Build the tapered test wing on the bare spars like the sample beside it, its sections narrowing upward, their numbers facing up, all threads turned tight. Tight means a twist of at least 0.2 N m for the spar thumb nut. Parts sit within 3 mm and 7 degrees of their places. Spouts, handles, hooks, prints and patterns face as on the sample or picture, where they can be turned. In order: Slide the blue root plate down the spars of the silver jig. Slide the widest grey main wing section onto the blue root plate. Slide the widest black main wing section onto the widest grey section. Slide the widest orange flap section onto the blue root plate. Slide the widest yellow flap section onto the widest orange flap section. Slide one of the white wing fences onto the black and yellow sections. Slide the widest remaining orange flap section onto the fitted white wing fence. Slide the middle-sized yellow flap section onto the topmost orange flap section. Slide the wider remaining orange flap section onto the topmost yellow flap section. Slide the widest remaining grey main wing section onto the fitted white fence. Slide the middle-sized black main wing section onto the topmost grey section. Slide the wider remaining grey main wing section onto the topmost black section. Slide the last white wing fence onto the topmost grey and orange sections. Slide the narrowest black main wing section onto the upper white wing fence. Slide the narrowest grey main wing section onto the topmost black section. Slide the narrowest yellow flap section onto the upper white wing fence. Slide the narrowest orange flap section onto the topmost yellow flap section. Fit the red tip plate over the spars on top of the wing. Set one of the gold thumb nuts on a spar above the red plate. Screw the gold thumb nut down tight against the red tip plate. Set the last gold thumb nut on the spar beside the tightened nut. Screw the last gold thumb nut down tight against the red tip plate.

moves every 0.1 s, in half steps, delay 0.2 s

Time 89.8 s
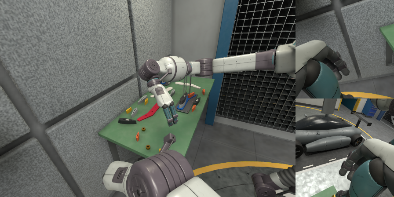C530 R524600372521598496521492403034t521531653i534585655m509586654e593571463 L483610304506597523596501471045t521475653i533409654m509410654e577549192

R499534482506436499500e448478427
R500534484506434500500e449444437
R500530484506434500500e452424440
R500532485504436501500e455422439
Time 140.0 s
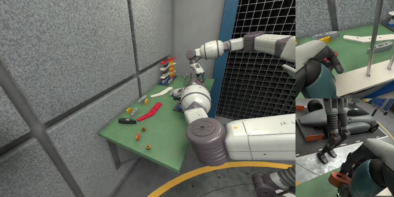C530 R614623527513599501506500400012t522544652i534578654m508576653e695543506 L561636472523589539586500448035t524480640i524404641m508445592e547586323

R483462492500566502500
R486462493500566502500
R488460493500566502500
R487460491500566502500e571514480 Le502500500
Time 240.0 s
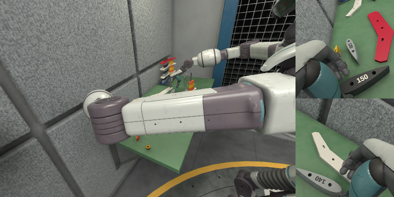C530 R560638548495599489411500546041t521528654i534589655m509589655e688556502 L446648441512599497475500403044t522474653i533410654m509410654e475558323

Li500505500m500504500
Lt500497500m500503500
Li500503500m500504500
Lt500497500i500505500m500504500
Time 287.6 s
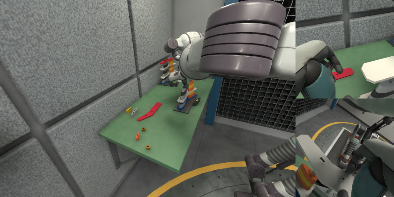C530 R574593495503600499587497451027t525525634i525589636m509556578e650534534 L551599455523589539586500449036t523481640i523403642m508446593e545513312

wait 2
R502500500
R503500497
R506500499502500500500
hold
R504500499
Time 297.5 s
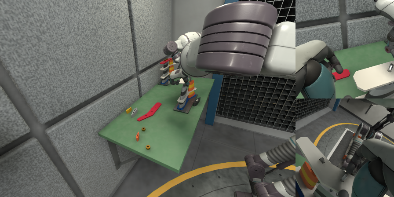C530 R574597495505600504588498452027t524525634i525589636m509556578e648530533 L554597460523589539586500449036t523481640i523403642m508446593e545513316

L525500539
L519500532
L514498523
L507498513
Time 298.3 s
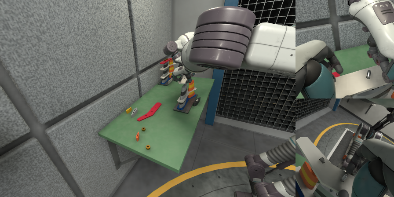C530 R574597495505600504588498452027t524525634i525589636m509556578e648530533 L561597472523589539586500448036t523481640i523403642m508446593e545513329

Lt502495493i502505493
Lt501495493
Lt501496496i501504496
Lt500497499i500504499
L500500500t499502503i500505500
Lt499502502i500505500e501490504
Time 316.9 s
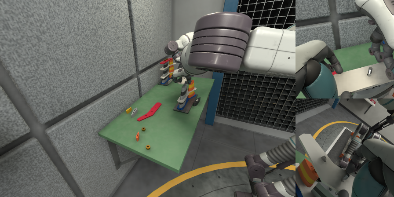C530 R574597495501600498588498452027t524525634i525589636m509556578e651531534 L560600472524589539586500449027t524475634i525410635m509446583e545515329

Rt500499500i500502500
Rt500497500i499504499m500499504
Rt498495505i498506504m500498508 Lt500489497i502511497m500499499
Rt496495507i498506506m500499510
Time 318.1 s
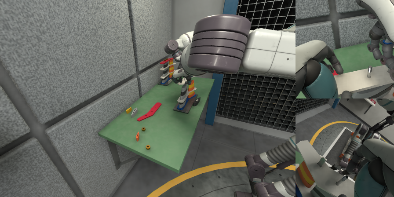C530 R574595495501600498588498452036t521519641i523597642m509554592e651530534 L560602472524589539586499449027t525474634i525410635m509444579e544517330

R500466500500500500500 L500536500500500498500
R500480500 L500526500
R500490502 L500518500
R500498502500500502500 L500510500
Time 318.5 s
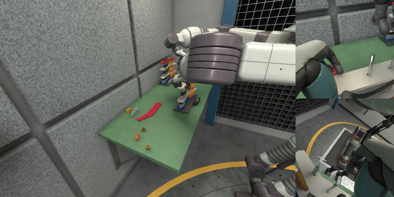C530 R574585495501600498588499452036t523520641i523597642m509554592e651528534 L560610471524589538586499449027t525474634i525410636m509444579e543525330

L500506500498500500500
R500500500
hold
hold
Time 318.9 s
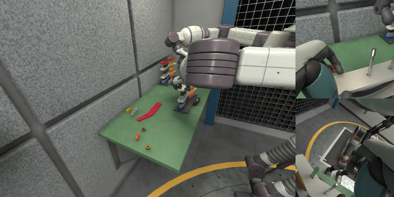C530 R574583495500600498588500452036t523520641i523597642m509554592e652528534 L560613471524589538586499449027t525474634i525410636m509444579e543527331

Lt500493498i501508497
Lt500498499i500502499
Lt500501500i500499500
hold
Lt500502500i500499500
Li500498500
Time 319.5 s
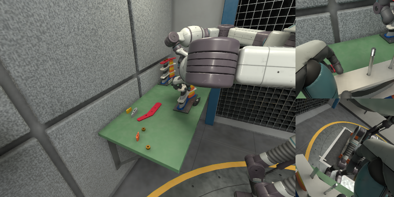C530 R574583495500600498588499452036t523520641i523597642m509554592e652527534 L561613471524589538586499449027t525474633i525410635m509444579e543526331

Lt497504504i499496503
Lt501506507i498494507m500501505
Lt497504506i498496505m500500507
Lt498501502i499499502m500500507
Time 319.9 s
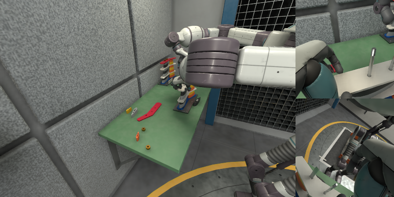C530 R574583495500600498588499452036t523520641i523597642m509554592e652528534 L560613471524589538586498449031t524477634i525407636m509444579e543527331

Lm500500507
Lm500501506
Lt502500500m500501505
Lt502500500m500501504
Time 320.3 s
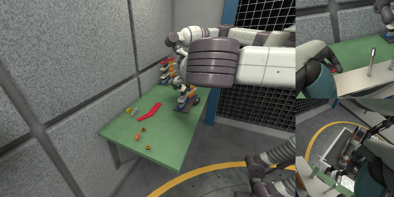C530 R574583495500600498588499452036t523520641i523597642m509554592e652527534 L560613471524589538586498449036t522480639i523404641m509444587e543526331

hold
L498496500
L497486495
L493466487
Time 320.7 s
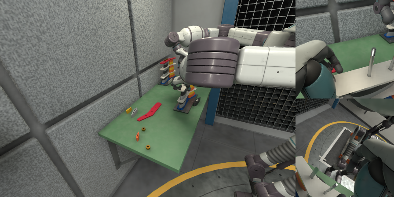C530 R574583495500600498588499452036t523520641i523597642m509554592e652527534 L560613471524589538586498449035t523480639i523404641m509446593e543526331

L488436476e506448466
L485412473e510428458
L489414480e511434470
L498438490e511456485
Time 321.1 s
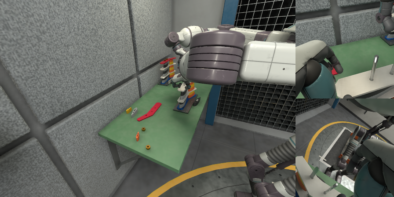C530 R574583495500600498588499452036t523520641i523597642m509554592e652527534 L559606469524589538586498449035t523480639i523404641m509446593e543521327

L498460499e506474492
Rm500500501 L496480501e505482495
L498496500
hold
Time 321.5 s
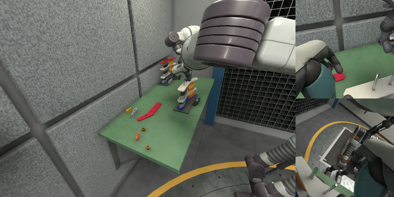C530 R574583495499600498588500452036t523520641i523597642m509554592e652527534 L557591466524590538586499449035t523480639i523404641m509446593e545510322

hold
hold
hold
hold
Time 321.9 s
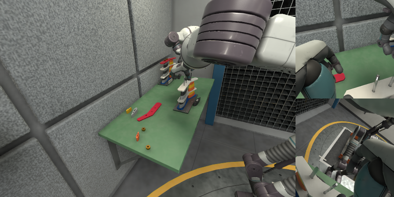C530 R574583495500600498588499452036t523520641i523597642m509554593e652528534 L557590466524590537586498449035t523480639i523404641m509446593e546509322

B500502500
B499507500
B497513500
B495519500
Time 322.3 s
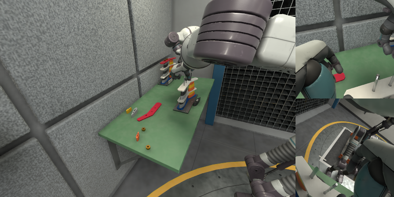C530 R574583495500600498588499452036t523520641i523597642m509554593e652528534 L557591466524590537586498449035t523480639i523404641m509446593e546509322

B494525500
B494530500
B493533500
B493534500
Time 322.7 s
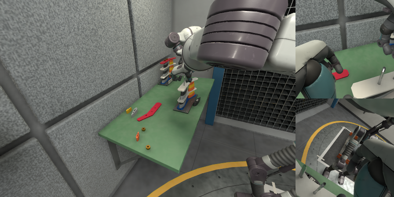C530 R574583486500600498588499452036t523520641i523597642m509554593e651528526 L557590457524590537586498449035t523480639i523404641m509446593e545509314

B493534500
B493533500
B493531500
B494527500
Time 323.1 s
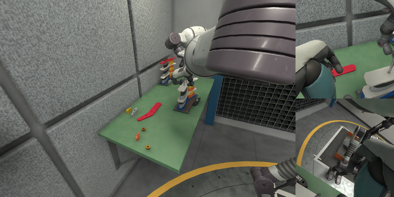C530 R572583470500600498588499452036t523520641i523597642m509554593e650528511 L555590441524589538586498449035t523480639i523404641m509446593e544509299

B495522500
B496517500
B498510500
hold
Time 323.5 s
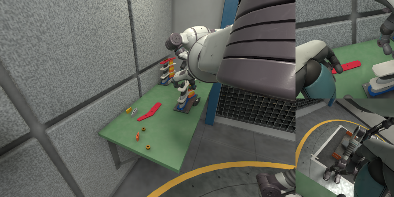C530 R571583458500600498588500452036t523520641i523597642m509554593e649528499 L554590429524589538586499449035t523480639i523404641m509446593e543509287

hold
hold
hold
hold
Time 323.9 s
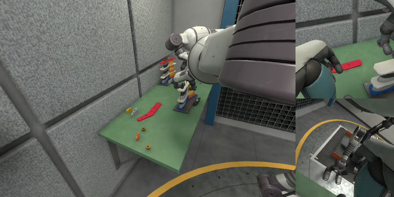C530 R571583457500600498588499452036t523520641i523597642m509554593e649528496 L554590428524589538586498449035t523480639i523404641m509446593e543509284

hold
Rt500499501i500501502m499500501
Rt501492507i502510508m499502516
Rt502481512i505521512m498516541
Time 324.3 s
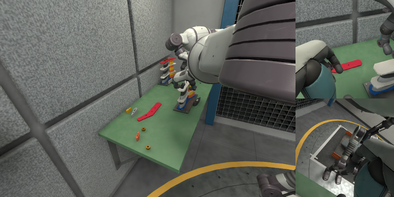C530 R571583457500600498588499452036t523520641i523597642m509554593e649528497 L554590428524589538586498449035t523480639i523404641m509446593e543509284

Rt499473510i509528509m499553556
Rt496477504i509520503m501565543
Rt499486500m502557521
Rt499494499i503502499m502532503
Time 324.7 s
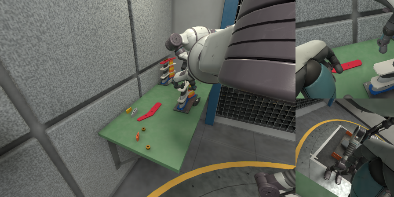C530 R571583457500600498588499452086t523497653i529625655m507583645e649528497 L554590428524590537586498449035t523480639i523404641m509446593e543509284

Rt500496499m501515500
hold
Rt500499500
Rt500507502i500503499m500498500
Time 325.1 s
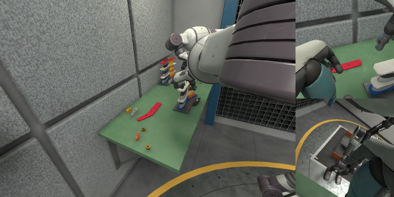C530 R571583457500600498588499452119t521487652i533624655m509629654e649528497 L554590428524590537586498449035t523480639i523404641m509446593e543509284

R499492502500506500500t500511502i500500499m500494500
R499480504500514500500t500513501i500496499m500491500
R500466500500530498500t500512500i501494499m500490500
R502460491498544499500t500510499i501495498m500489500
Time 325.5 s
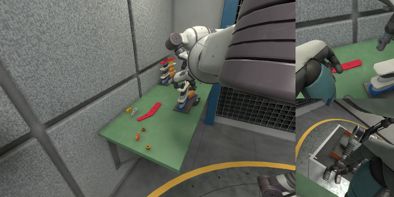C530 R571582458500600498586499450109t521494653i533622656m509626654e649528497 L554590428524590537586498449035t523480639i523404641m509446593e543509284

R509484471498554499500t500510500i500494499m500489500e536498511
R516518448497560497500t500510500i500492500m500489500e547508515
R520538441495562497500t500511500i500490500m500489500e558520518
R520544443496562499500t500512500i500489500m500489500e567522518
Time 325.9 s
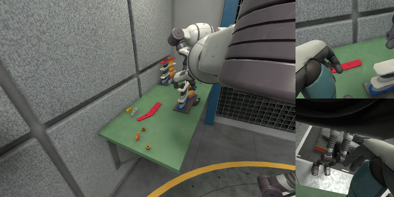C530 R572577453501600498564498424086t521507653i534614655m509613654e654527498 L554590428524589538586498449035t523480639i523404641m509446593e543509284

R522548449494562500500t500510500i500489500m500489500e575522518
R523548453494562501500t500509500i500489500m500489500
R526556466494562501500t500508500i500489500m500489500
R528558480494562501500t500507500i500489500m500494500
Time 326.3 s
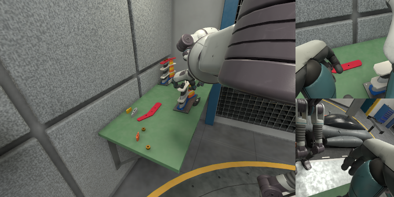C530 R576587441501600495523495403059t521520653i534601655m509599654e667531502 L554590428524589538586498449035t523480639i523404641m509446593e543509284

R529560499494564501500t500501500i500495500m500495500
R531560515495564503500t500502500i500495500m500496500
R530556527495562503500t500503499i500497499
R529552534495562503500t500499500i500499500m501500500
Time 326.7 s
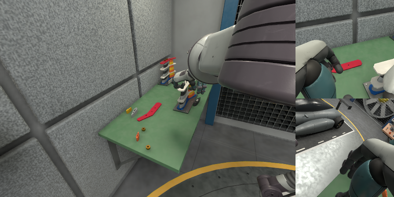C530 R582599438498600493476493403043t521526653i534590655m509590654e686538504 L554590428524589538586498449035t523480639i523404641m509446593e543510284

R527546541497562505500t500499500i500499500m501500500
R526544545497562505500t501509499i500495500m500495499
R525542547497562505500t500499500i500499500m500499500
R523542550499564504500t500500501i500501500
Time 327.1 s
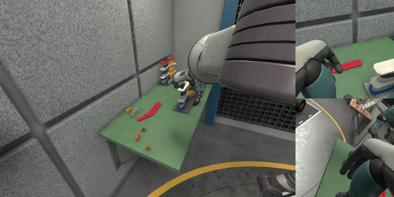C530 R587609446493599492435489424041t521527653i534588655m510589654e709543502 L554590428524589538586498449035t523480639i523404641m509446593e543510284

R524540552499564504500
R522536554500562506500t500499500e570510476 Le498500500
R522534554501560506500e561516474
R520534555501560506500e550520477
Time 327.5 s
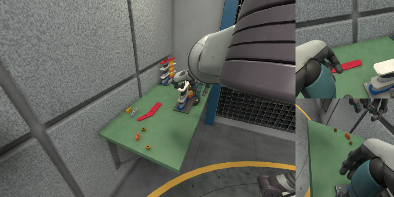C530 R592618457488599495408487462039t521528654i534588655m509587654e727545498 L554590428524589538586498449035t523480639i523404641m509446593e543510284

R522540554501562504500e541520481
R523538558503562503500e531520484
R522536560503562505500
R520538561503562505500e502502500
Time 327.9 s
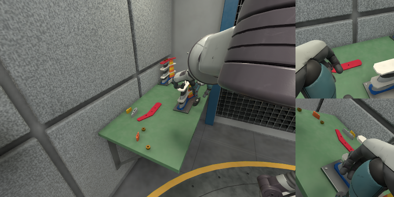C530 R596626468484599500401484507039t521528653i534588655m509588654e737549493 L554591428524589538586498449035t523480639i523404641m509446593e543510284

R521540559505558505500e485494506
R518538555505554503500e476490512
R516530545505542503500e474488513
R513522534504530501500e474490511
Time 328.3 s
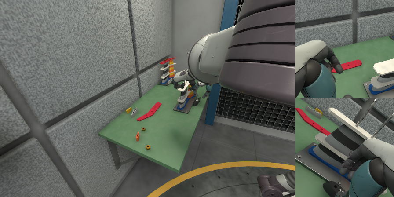C530 R600634482483598509414481548039t521528653i534588655m509588654e739550493 L554590428524590537586498449035t523480639i523404641m509446593e543510284

R510516522502520500500e482492509
R503508512502512500500e484492508
R501504506e489494505
hold
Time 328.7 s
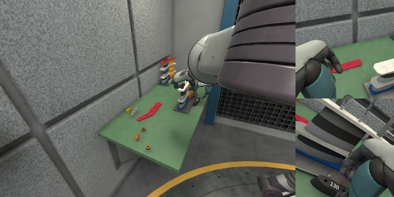C530 R603638488484598513426480564039t521528653i534588655m509588654e734548495 L554590428524590537586498449035t523480639i523404641m509446593e543510284

hold
hold
R491504498
R483510496
R476520494
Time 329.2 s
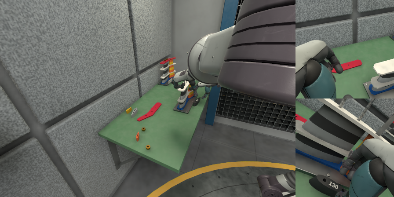C530 R603638489485598514427479565039t521528653i534588655m509588654e733547495 L554590428524590537586498449035t523480639i523404641m509446593e543510284

R476528494
R484536496500500502500
R496540499
R500534500
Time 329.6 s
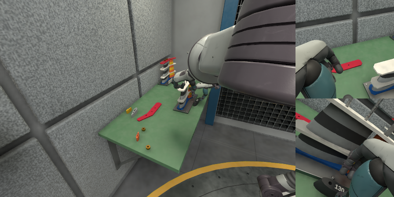C530 R598642488485598514427480565039t521528653i534588655m509588654e726547498 L554590428524590537586498449035t523480639i523404641m509446593e543510284

R500524498t500501500i500498500m500499500
R500514500t500505500i500495500m500495500
R502510500
Ri500495500m500496500
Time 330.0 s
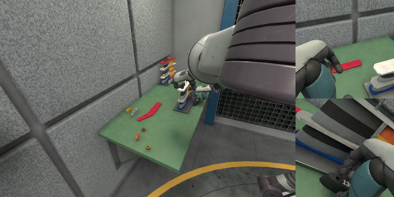C530 R598649488484598514427479565039t521528653i533587654m509587654e721547499 L554590428524590537586498449035t523480639i523404641m509446593e543510284

Rt500503500i500494500m500495500
Rt500503500m500495500
Rt500503500i500493499m500495500
Rt500503500i500492499m500495500
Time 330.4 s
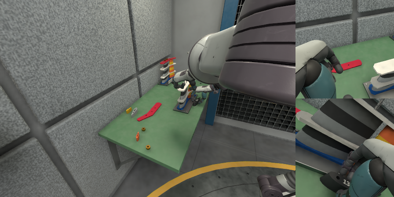C530 R598649488483597515428477565031t522533653i534586655m509582654e721547499 L554590428524590538586498449035t523480639i523404641m509446593e543510284

Rt500499500m499500500
Ri500492499
Ri500491499
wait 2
Ri499490499
hold
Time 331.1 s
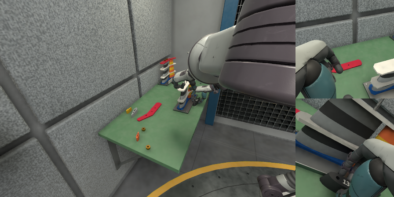C530 R597649488482597515428477565028t521533653i534584656m509579655e721547499 L554590428524590538586498449035t523480639i523404641m509446593e543510284

Ri499489499
Ri499488498
Ri499487498
Ri499486498
Ri499486498
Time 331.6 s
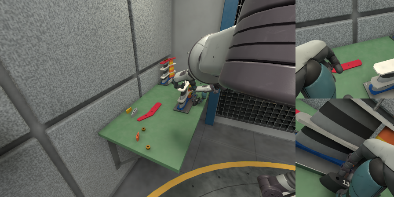C530 R597648488482597515428477565027t521533653i534581657m509579655e721547499 L554590428524590538586498449035t523480639i523404641m509446593e543510284

Ri499485497
Rt500507499i498487496m500497499
Rt502521494i497481493m500490496
Rt504535488i495479491m499485493
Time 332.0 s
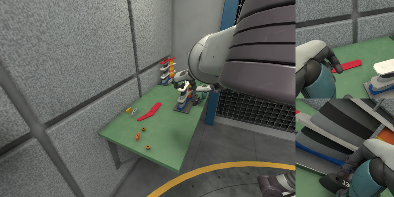C530 R597648488482597515428476565025t521533653i535577657m509579655e721547499 L554590428524589538586498449035t523480639i523404641m509446593e543510284

Rt505538486i495476490m499484493
hold
hold
hold
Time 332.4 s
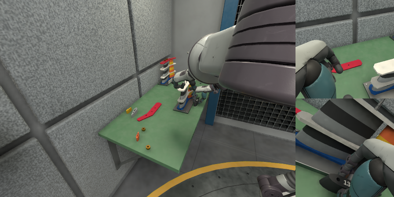C530 R597649488483597514427478565020t520535653i534574656m508576653e721547499 L554590428524590538586498449035t523480639i523404641m509446593e543510284

hold
R504496499
R507476496
R506440492500498498500
R505408488500496498500
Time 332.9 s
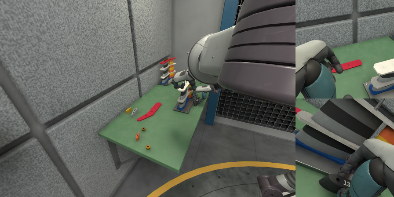C530 R598648487484598514427479565020t520534653i535573656m508576654e721547499 L554591428524590537586498449035t523480639i523404641m509446593e543510284

R498390486500494498500
R490382486500492498500
R481382488500490498500
R473384490500488498500
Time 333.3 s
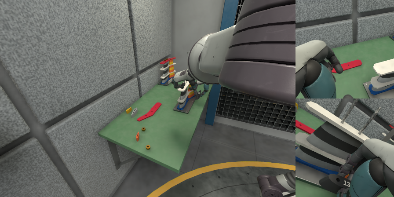C530 R598628485484598513425479562020t520534653i535573656m508576653e731546496 L554590428524589538586498449035t523480639i523404641m509446593e543510284

R467384494500488500500
R463386499500488500500
R452390504500490498500
R443398511500490498500
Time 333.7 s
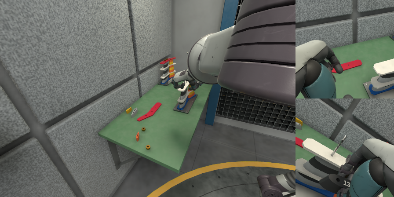C530 R592603483484598512419480556020t520534653i535573656m508576653e733545495 L554590428524590537586498449035t523480639i523404641m509446593e543510284

R432416517500492500500t507537486
R425440523500496500500
R429466522
R441488521
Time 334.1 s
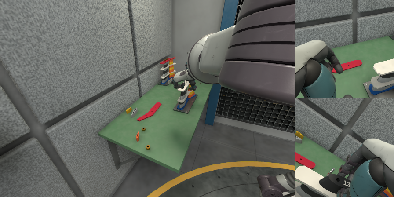C530 R580583486484598511416481550020t520534653i535573656m508576653e723542499 L554590428524590537586498449035t523480639i523404641m509446593e543510284

R459504517
R476510510
R491510504
R498508500
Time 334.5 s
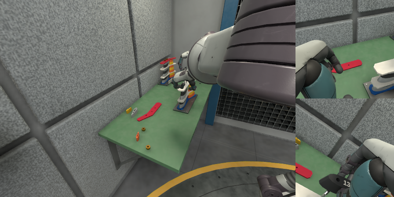C530 R568580490484598511416481550020t520534653i535573656m508576653e710541502 L554590428524590537586498449035t523480639i523404641m509446593e543510284

hold
hold
hold
R504496499500504500500
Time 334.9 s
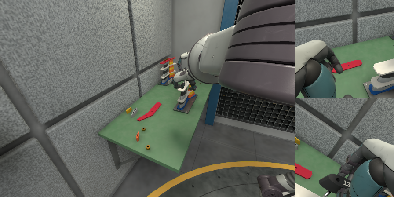C530 R567582491484598511416481550020t520534653i535573656m508576653e709541502 L554590428524590537586498449035t523480639i523404641m509446593e543510284

R509492496498510500500
R511490495498514499500
R513490495498514499500
R509492496500510498500
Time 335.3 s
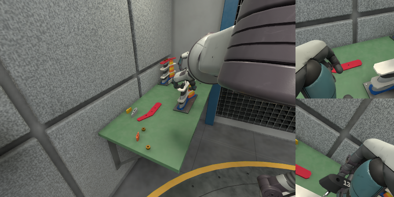C530 R569581490484598511418481554020t520534653i535573656m508576653e709541502 L554590428524590537586498449035t523480639i523404641m509446593e543510284

R505496497500506498500
hold
hold
hold
